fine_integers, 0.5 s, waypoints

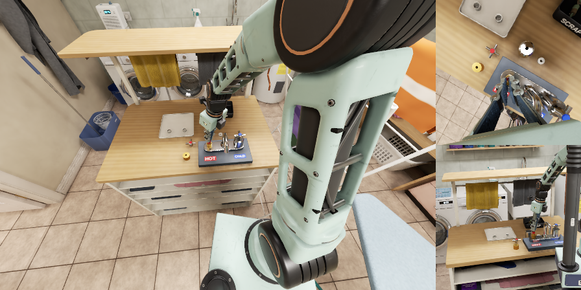R 425 252 118, 11 18 -98, 86 -52 0, 6. Camera -6 146 646, 60 9 -80, 15 -99 0
42547,25229,11809,-26358,-14877,-2766,639

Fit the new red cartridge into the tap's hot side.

42543,25228,11101,-26361,-14878,-2758,0
